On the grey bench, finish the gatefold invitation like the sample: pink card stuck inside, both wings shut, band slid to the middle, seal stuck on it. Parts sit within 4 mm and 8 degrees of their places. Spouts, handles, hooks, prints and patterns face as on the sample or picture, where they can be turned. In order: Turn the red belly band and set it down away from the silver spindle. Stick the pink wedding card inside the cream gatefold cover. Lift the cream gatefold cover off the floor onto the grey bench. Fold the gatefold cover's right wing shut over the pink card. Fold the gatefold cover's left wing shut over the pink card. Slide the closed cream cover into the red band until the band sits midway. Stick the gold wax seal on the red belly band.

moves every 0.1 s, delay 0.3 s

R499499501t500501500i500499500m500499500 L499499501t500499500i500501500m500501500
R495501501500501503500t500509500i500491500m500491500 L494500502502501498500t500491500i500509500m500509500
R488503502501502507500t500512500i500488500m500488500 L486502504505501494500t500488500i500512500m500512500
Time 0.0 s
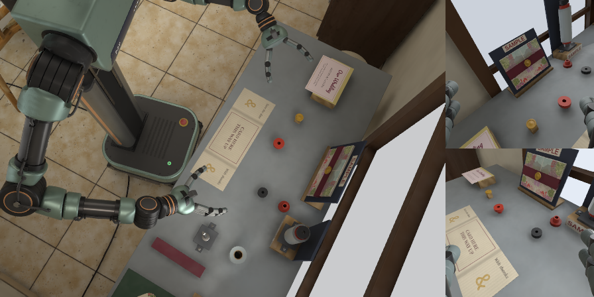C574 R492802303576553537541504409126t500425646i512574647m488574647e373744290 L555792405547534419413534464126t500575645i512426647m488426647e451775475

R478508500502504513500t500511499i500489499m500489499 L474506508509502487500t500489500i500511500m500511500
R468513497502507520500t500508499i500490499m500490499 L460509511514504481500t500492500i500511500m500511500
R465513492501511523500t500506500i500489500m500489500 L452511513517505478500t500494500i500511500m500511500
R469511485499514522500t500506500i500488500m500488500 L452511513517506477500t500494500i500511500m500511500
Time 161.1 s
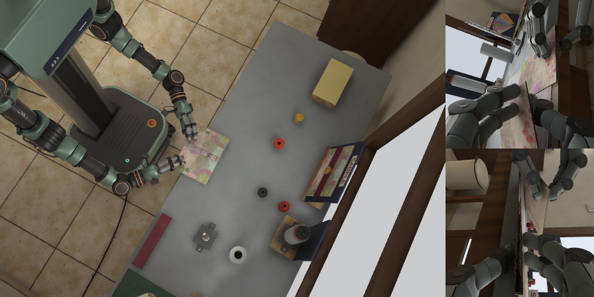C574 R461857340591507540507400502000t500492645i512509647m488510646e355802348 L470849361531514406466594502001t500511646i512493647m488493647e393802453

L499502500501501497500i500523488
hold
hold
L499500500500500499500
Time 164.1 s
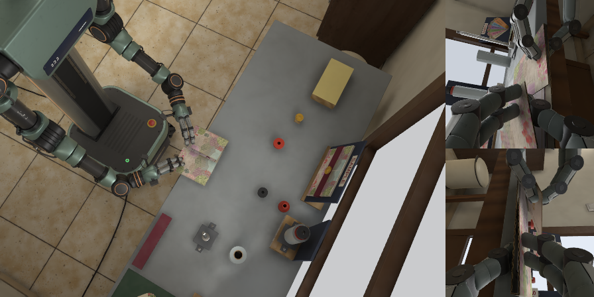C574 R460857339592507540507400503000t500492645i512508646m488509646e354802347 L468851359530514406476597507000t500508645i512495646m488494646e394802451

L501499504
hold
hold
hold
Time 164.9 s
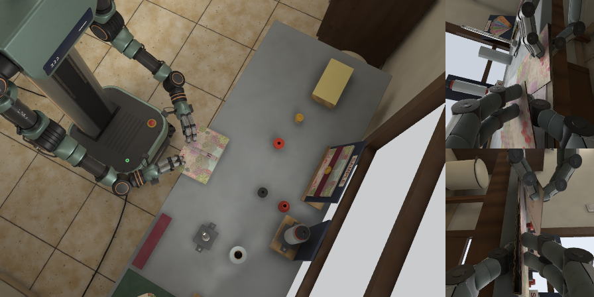C574 R461857340591507540507400502000t500492645i512508646m488509646e355802348 L470851361530514406471596505000t500508645i512495646m488494646e395802453

hold
hold
hold
R501499503 L499499501501500499500
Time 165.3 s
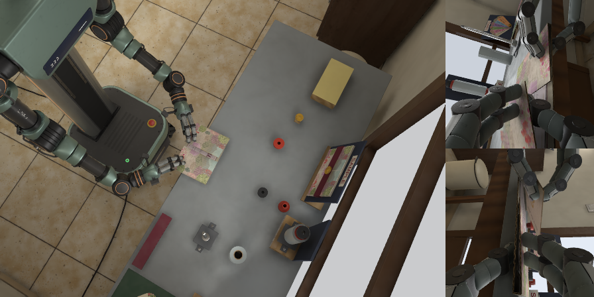C574 R461857340591507540507400502000t500492645i512508646m488509646e355802348 L470851361530514406471596505000t500508645i512495646m488494646e395802453

R502499506 L499500501501500498500
R503499508 L499500501501501497500
R504499510 L499500500501501496500
R504499510 L499500499501501497500
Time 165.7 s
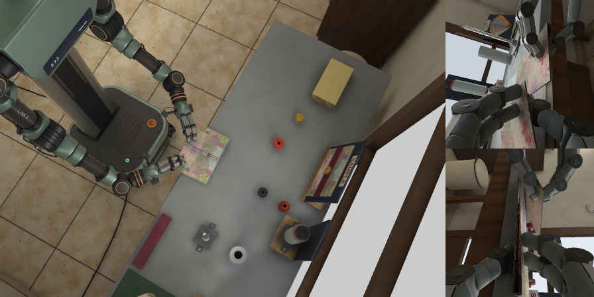C574 R461857340591507540507400503000t500492645i512508646m488509646e355802348 L470851361531514406472596505000t500508645i512495646m488494646e395802453

R504499509 L498499498501501497500
R503498509 L498499497500501498500
R503498509
hold
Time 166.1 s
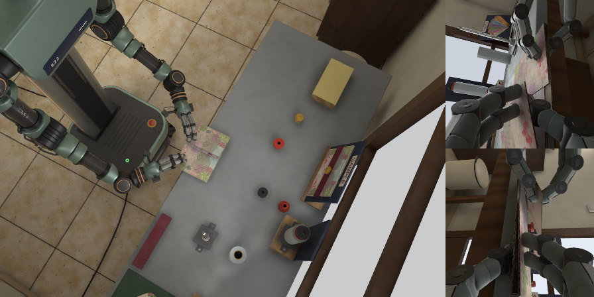C574 R462857342592507540507400503000t500492645i512508646m488509646e355802349 L470851362530515406477597507000t500508645i512495646m488494646e395802453

R503498508
hold
hold
L498499497i500523487m500519490
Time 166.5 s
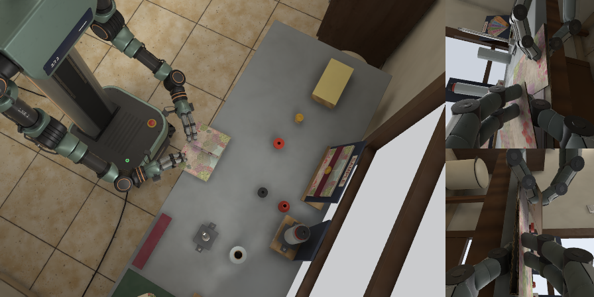C574 R462857343592507539507400503000t500492645i512508646m488509646e355802350 L470851362530515406478597508000t500508645i512495646m488494646e395802454

L499498499499500501500
L500498502498500502500
L501498504498500503500
R502499504 L502498505499500503500
L502499506499500502500
L502499505499500502500
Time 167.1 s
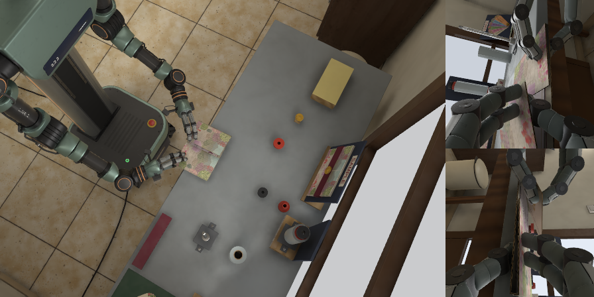C574 R462857344592507539507400503000t500492645i512508646m488509646e356802351 L471851363531514406476597507000t500508645i512495646m488494646e395802455

L501499505
hold
L500499502
hold
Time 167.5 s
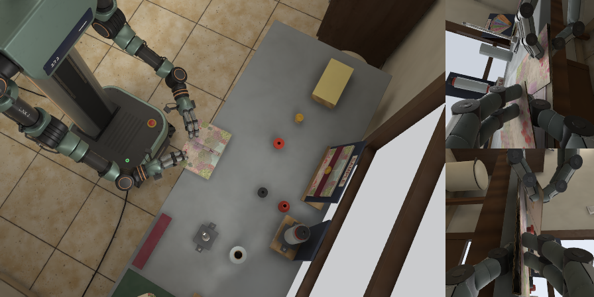C574 R463857345591507540507400502000t500492645i512508646m488509646e356802351 L472851365530514406472596505000t500508645i512496646m488494646e396802456

hold
Lt500473483i500522487m500518490
L499500503502501502500t500486493i500511495m500509496
L499500505503501505500t500501500i500500501m500500501
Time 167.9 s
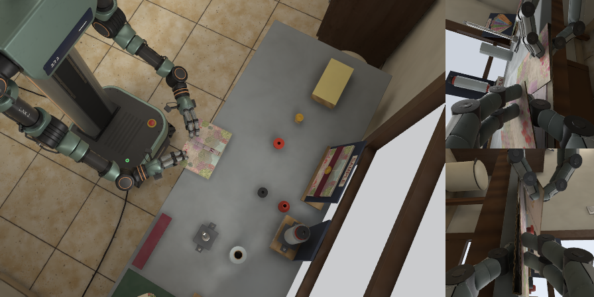C574 R463857345591507540507400502000t500492645i512508646m488509646e356802351 L472851366530514406472596505000t500508645i512495646m488494646e396802457

L499501507505502507500t500502500i500499500m500499500
L499501509507503509500t500502499i500497499m500498499
L500501510507504510500t500502499i500496499m500497499
L500501510507504510500t500507499i500490500m500492499
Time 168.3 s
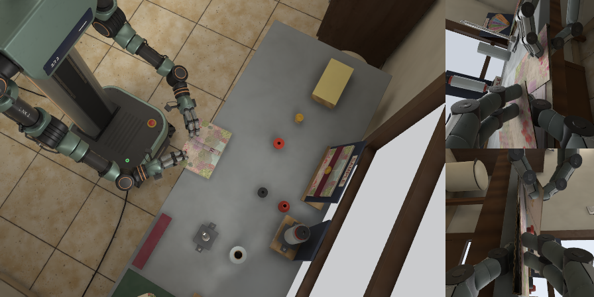C574 R463857345591507540507400502000t500492645i512508646m488509646e356802351 L472851367529517406468595507000t500509646i512495647m488493647e396802457

L500500509508504510500t500513499i500487500m500487499
L500501508508503510500t500510500m500490500
L499502509507503510500t500509501m500495501
L499503509507503510500t500508502
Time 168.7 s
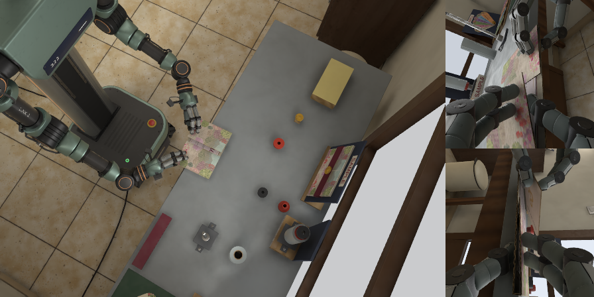C574 R463857345591507540507400502000t500492645i512508646m488509646e356802351 L472852370521530407456588519008t500514645i512490646m488488646e397802461

L500502507506503508500
L500500504504502505500t500500501
L499500502502501503500t500497500
L499499501
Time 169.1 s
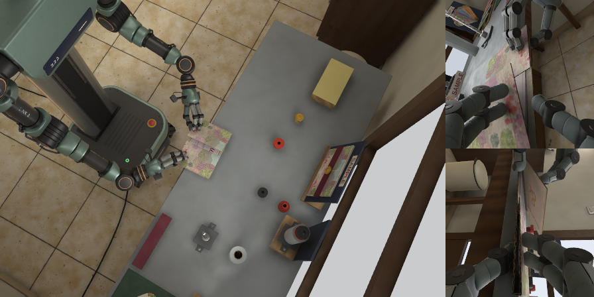C574 R463857345591507540506400503000t500492645i512508646m488509646e356802351 L472853374511543410445578531027t500523645i512480646m488478647e400803463

hold
hold
hold
L501502503t500495500i500503501m500505500
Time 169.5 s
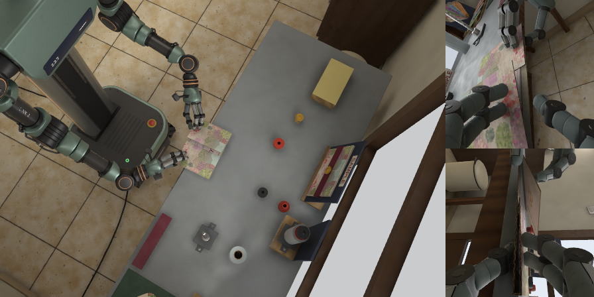C574 R463857345591507540507400502000t500492645i512508646m488509646e356802351 L472854375507547412441573534027t500523646i512480646m488479647e401803463

L502504506499499499500t500494500i500504501m500506500
L503505506497499494500t500495500i500505500
L503505504496499490500t500496499i500503499m500503499
L502504501494500487500t500492497i500507498m500507498
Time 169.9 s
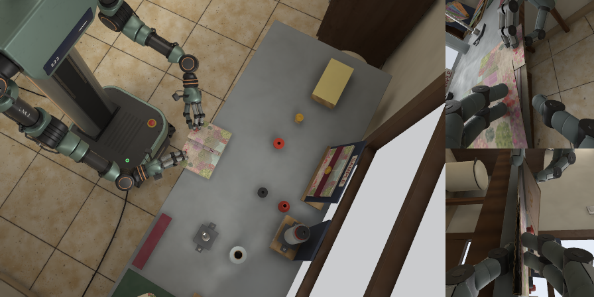C574 R463857345591507540507400502000t500492645i512508646m488509646e356802351 L472854376507547412441573534025t500522646i512480646m488479647e402803464

L501503498493500485500t500499500i500501500m500501500
L501503498493500485500
L501503498493500484500t500503501
L502502498493500484500t500501500
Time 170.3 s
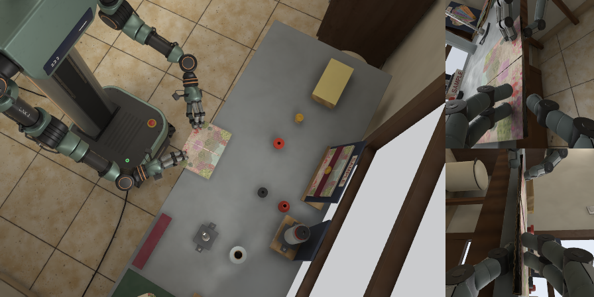C574 R463857345591507540507400502000t500492645i512508646m488509646e356802351 L474856377513540409451582529013t500515645i512485646m488485646e401803465

L502501498492500484500m500501500
L502501498493500484500
L502501499493500484500
L502500499494500487500
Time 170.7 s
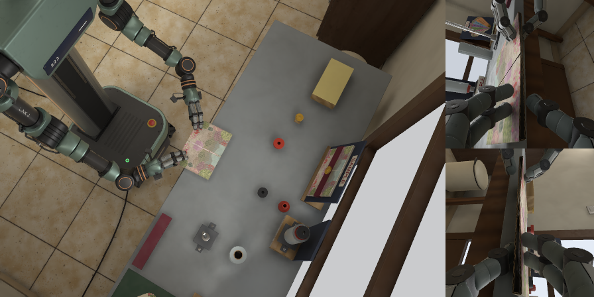C574 R463857345591507540507400502000t500492645i512508646m488509646e356802351 L475858376521526406472594519014t500516645i512485646m488485647e402803464

L502500499496500490500
L501500500498500494500
hold
hold
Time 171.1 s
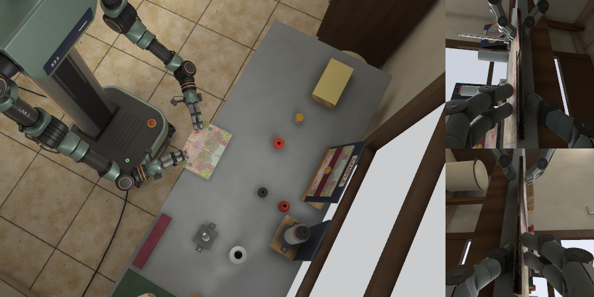C574 R463857345591507540507400502000t500492645i512508646m488509646e356802351 L476858376525510404493599509013t500516645i512485646m488485647e406803461

hold
L499499500t500496500i500505500m500505500
hold
Lt500496500i500505500m500506500
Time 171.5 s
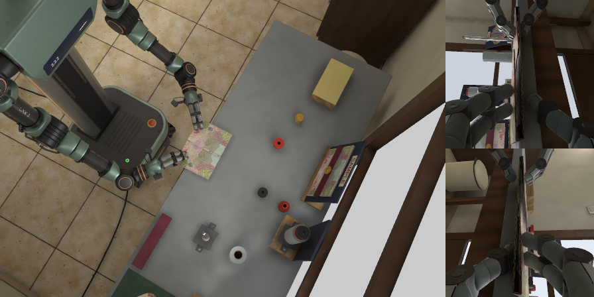C574 R463857345591507540507400502000t500492645i512508646m488509646e356802351 L477858375525507404498600507013t500516645i512485647m488485647e408803460

L499499500t500496500i500505500m500501500
Lt500496500i500505500
Lt500498500i500500499
Lt500495497i500505497m500507497
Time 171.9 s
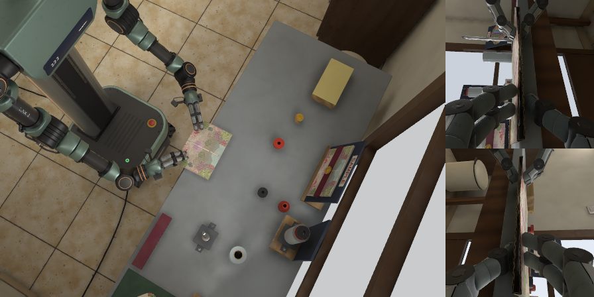C574 R463857345591507540507400502000t500492645i512508646m488509646e356802351 L476858375525507404498600507005t500512645i512490647m488489647e408803460

Lt500490494i500510495m500512495
Lt500486493i500514494m500515494
hold
L499499501m500513495
Li500512495
L499499501
L499498501
hold
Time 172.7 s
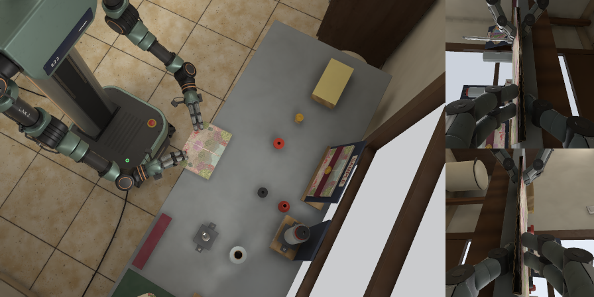C574 R463857345591507540507400502000t500492645i512508646m488509646e356802351 L476858375525507404498600507001t500509645i512492646m488491646e408803460

L500499500
L500499500
hold
hold
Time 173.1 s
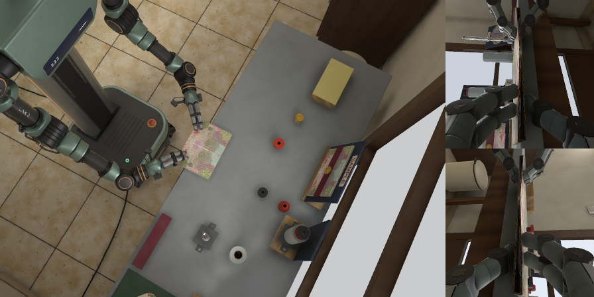C574 R463857345591507540507400502000t500492645i512508646m488509646e356802351 L476857375525507404498600507001t500510645i512492646m488491647e407803461

L499499499
L498499497
L497498495
L496498493
L495498491
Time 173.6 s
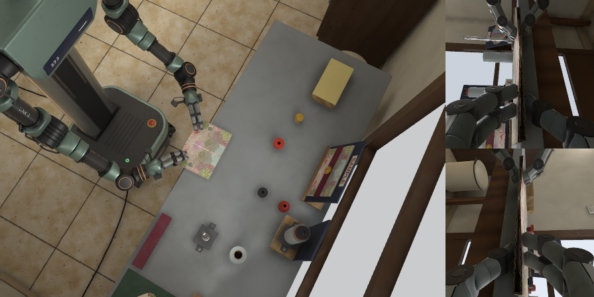C574 R463857345591507540507400502000t500492645i512508646m488509646e356802351 L476857375525507404498600507001t500510645i512492646m488491647e407803460

L495498490
L495498489
L494498488
L494498487
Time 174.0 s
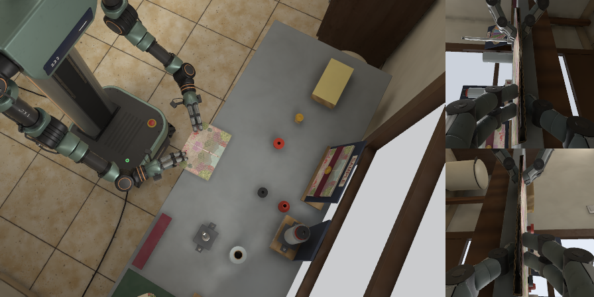C574 R463857344592507540507400503000t500492644i512509646m488509646e356802350 L476857374526508404498600508001t500510645i512492646m488492646e406803460

L495498489
L496497491
Rt500526484i500478488m500478489
hold
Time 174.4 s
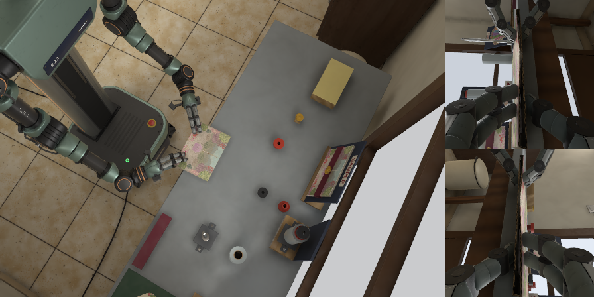C574 R462857343592507539507400503000t500492644i512508646m488509646e356802350 L475858372526508404498600508000t500510645i512492646m488492646e406803458

hold
L496498491
R503499509 L495498489
L495498488
R502499506 L496498490
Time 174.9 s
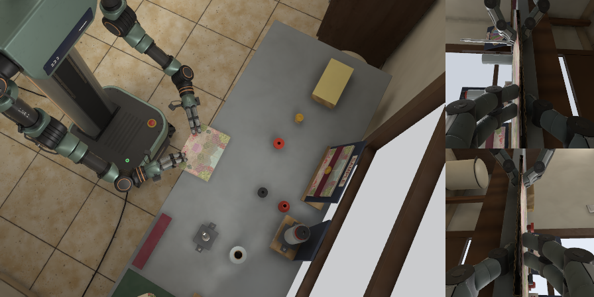C574 R462857343592507539507400503000t500492644i512508646m488509646e355802350 L474857371526508404498600508000t500510645i512493645m488492646e405803458

R501499506 L496498491
R502499508 L495498490
R503499509 L495497488
R503500508 L496497488499500500500
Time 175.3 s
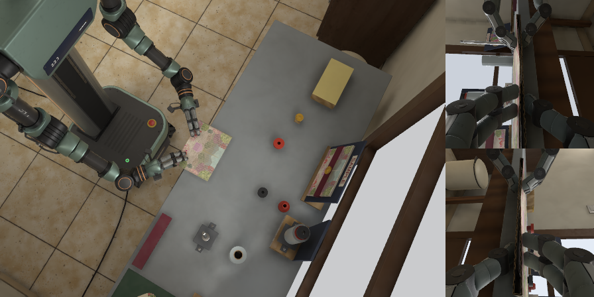C574 R463857344592507539507400503000t500492644i512508646m488509646e356802351 L473857369526508404498600508000t500510645i512493645m488493646e405803456

R502500507 L496498489
R501499507 L496498490
R501499508 L495497489
R502500510 L495497487
